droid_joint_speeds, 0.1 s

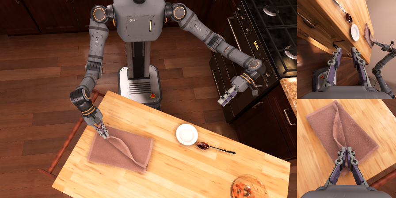R joints 51 13 78 32 -97 -27, 704 -227 986, 52 33 -79, 54 -84 0, 2. L joints 38 52 75 95 -90 14, 599 388 1016, 47 -67 -57, 2 -64 77, 30. Torso joints 618. Camera 1002 -78 1948, -44 8 -90, 11 99 3

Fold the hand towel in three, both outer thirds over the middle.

[0.53, 0.13, -1.23, 0.16, 0.41, -0.71, 1.00, 0.00, 0.00, 0.00, 0.01, 0.00, 0.00, 0.72, 0.000]
